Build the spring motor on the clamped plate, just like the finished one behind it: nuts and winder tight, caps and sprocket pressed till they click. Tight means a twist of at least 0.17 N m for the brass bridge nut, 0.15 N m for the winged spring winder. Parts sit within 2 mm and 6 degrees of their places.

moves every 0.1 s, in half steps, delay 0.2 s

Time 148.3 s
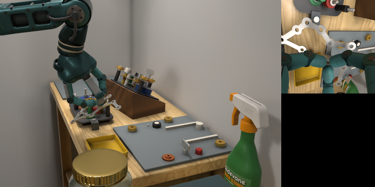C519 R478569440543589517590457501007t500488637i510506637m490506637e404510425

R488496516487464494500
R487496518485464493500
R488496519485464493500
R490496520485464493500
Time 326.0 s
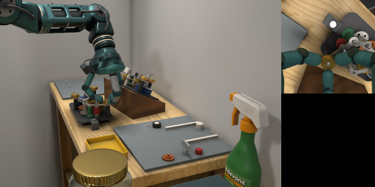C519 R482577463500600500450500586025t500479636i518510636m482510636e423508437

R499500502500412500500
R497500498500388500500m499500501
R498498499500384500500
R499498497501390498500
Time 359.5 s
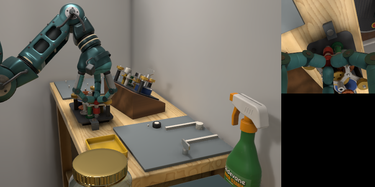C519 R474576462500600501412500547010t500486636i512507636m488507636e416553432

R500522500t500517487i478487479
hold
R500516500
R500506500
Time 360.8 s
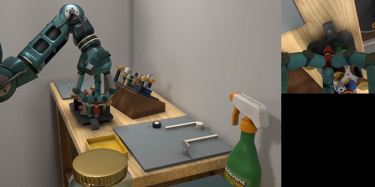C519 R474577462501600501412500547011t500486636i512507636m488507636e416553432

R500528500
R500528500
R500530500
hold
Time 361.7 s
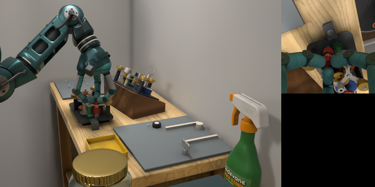C519 R473577462501600501412500547011t500486635i512507635m488507635e416553431

hold
hold
Rt500509493i487493490m513493490
Rt500500499i499500500m501500500
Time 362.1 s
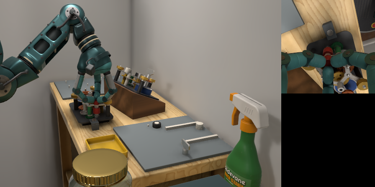C519 R473577462500600500412500547010t500487636i512507636m489507636e416553432

Rt500499500i501500500m499500500
Rt500498500i502501500m498501500
Rt500497500i503501500m497501500
Rt500497500i503502500m497502500
hold
Rm498501500
R504486498t500499501
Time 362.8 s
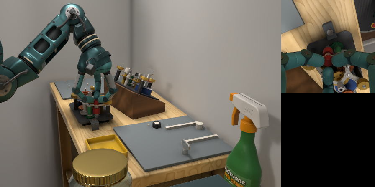C519 R473577462500600500412500547016t500484636i514508636m486508636e416553432

R509462496
R525452494500494500500t500494500i505503500m495503500
R544462490500484500500t500492500i507504500m493504500
R569478484500476500500
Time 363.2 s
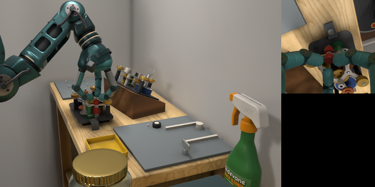C519 R474573462500600501412500547019t500482636i515509636m485509636e418553433

R594492478500470500500
R610498474500468500500
R616500473501466498500
R605502475501466498500
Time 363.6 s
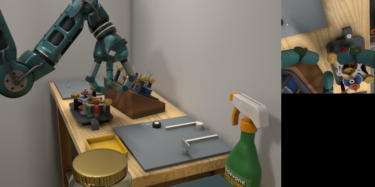C519 R487568459499600500406499533034t500475636i522512636m478513636e427551436

R587506481499466497500
R569522484499472497500
R555546487
R536560492
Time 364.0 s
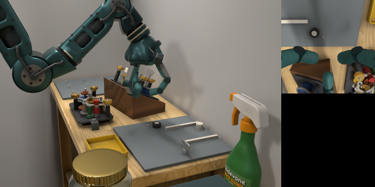C519 R509568453499600500400499510035t500474636i522513636m478513636e440547436

R515560498
R503546499
R499522502
hold
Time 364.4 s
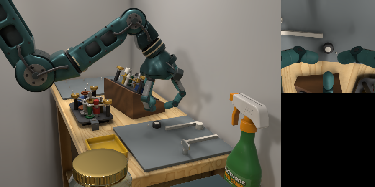C519 R517578451499600500400499503035t500474636i522513636m478513636e442547435

hold
hold
R498518499t500502499i499499499m501499499
R498534499t500504499i496498498m504497498
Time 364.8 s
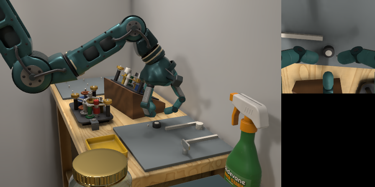C519 R517581451500600500400500503035t500474636i522513636m478513636e440547434

R498542499t500502500i499499500m501499500
R500534500t500503499i496498498m504498498
R498522499t500499501i500500501m500500501
Rt500501499i498499499m502499499
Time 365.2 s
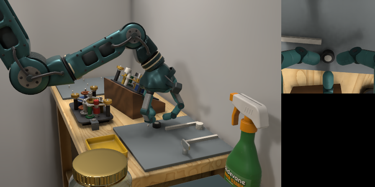C519 R517587451500600500400500503029t500477636i520512635m480511635e439548434

Rt500499501i501501502m499501502
Rt500502500i499499501m501499501
Rt500504501i497498501m503498501
hold
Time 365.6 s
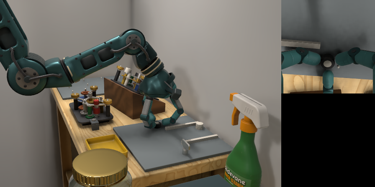C519 R517589451500600500400500504028t500477636i519511636m481511636e438548433

Rt500504500i496498500m504498500
Rt500504500i496498500m504498500
Rt500504500i496498500m504498500
Rt500500499i499499499m501499499
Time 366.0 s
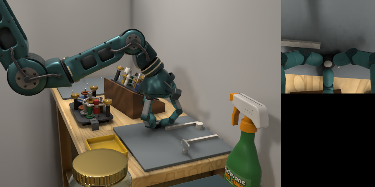C519 R517589451500600500400500504020t500482636i516509636m484509636e438548433

Rt500502497i496498496m505497496
hold
Rt500504498i495497497m505497497
Rm506497497
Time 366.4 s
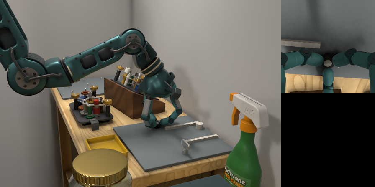C519 R517589451500600500400500503018t500482636i515509636m485509636e438548433

Rt500505498i494496497m507496496
Ri493496496
R500498500t500506497i492495495m508495495
R497478501
R491454499
R466438498500498500500t500505497i494496496m507496496
R438438497500494500500
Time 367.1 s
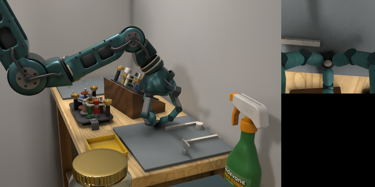C519 R516586451500600500400500504018t500482636i515509636m485509637e438548434

R412454495499492502500i493496496m508495495
R399468496499492502500t500506496i492495495m508495494
R392476504499492502500t500507496i491495494m509494493
R393478517499492502500
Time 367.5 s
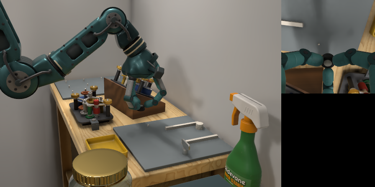C519 R503575450500600500400500500018t500482636i515509636m485509637e432550433

R396478532501492503500
R400480544501492503500
R405482552501492503500
R412488551499492502500
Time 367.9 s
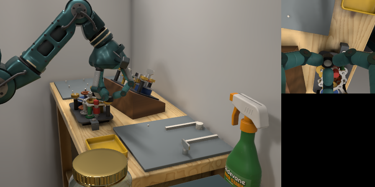C519 R481570455500600500400500494018t500482637i515508637m485509637e418553430

R436508538
R465526523502498501500
R488526509
hold
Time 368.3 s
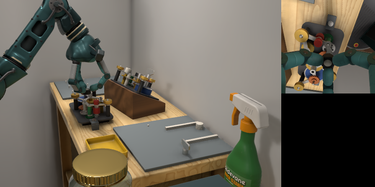C519 R466570464500600500401500490018t500482637i515508637m485509637e411553427

hold
hold
R499500502
R499504502
R498508503
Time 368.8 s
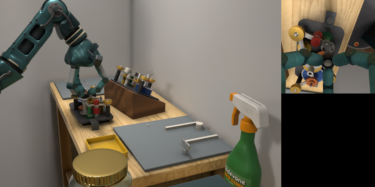C519 R465572465500600501401500490018t500482637i515508637m485509637e409553425

R499510502
R499510502498500499500
R499510502
R500510500
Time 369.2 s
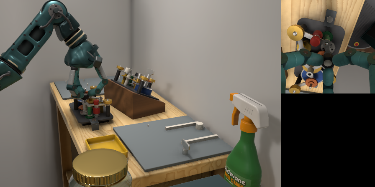C519 R465574465500600500401500489018t500482637i515508637m485509637e409553425

R500510500
R500512500t500506496i492495495m508494494
Rt500505497i493495496m507495495
Ri494496496m506495495
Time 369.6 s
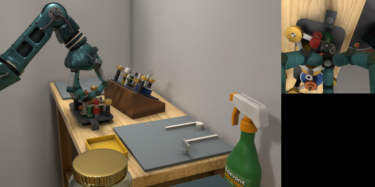C519 R465575465500600500401500490018t500482637i515509636m485509637e408553424

Ri493495495m507495495
Rt500506496i492495494m508494494
Rt500508495i489493492m511492492
R500506500t500514490i482489485m518488484
R500510500t500518486i477486478m523486478
R500512500i477486478m523486478
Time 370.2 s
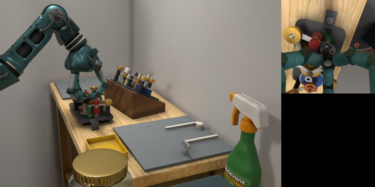C519 R465576465500600500401500490018t500482636i515509636m485509637e408553423

R499516502i477486478m524485478
R499520502i477486479m524485478
R499522502
hold
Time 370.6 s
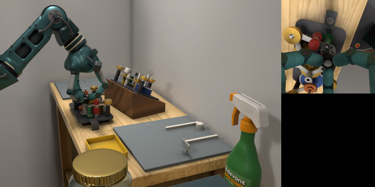C519 R465577465501600500401501490018t500482636i515509636m485509636e407553423

hold
R501510503
R499502502
R499500502
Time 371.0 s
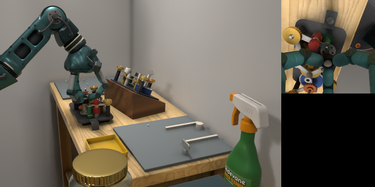C519 R465577465502600500401502490018t500482636i515509636m485509636e407553423

hold
hold
Rt500514490i481489484m519489484
Rt500505497i493496496m507496496
